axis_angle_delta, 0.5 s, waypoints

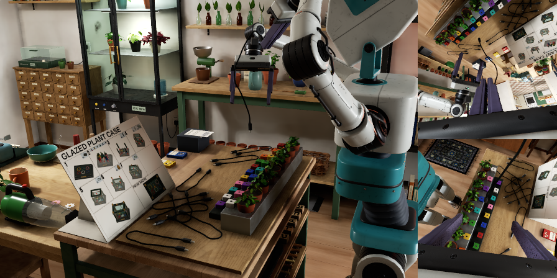R 476 -69 318, -10 46 -88, 98 21 0, 120. L 367 84 544, 61 -36 -71, 50 87 0, 4. Base. Camera -57 1386 721, 41 -85 -33, -90 -43 -3

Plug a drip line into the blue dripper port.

right position: -0.1 0.2 -0.4
left position: 0.1 -0.1 0.0; gripper: 0.0
